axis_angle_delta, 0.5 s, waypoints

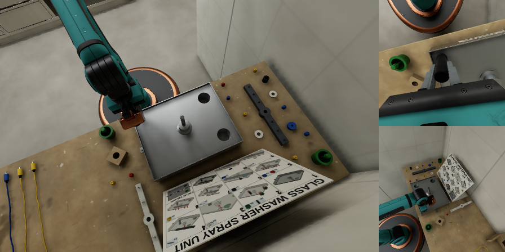R 377 80 111, 0 0 -100, -11 99 0, 27. Camera 725 220 712, -36 6 -93, 29 95 -6

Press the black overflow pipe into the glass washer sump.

position: 0.0 0.0 -0.4; rotation: 0.42 -0.91 -0.04 0.1; gripper: 1.7
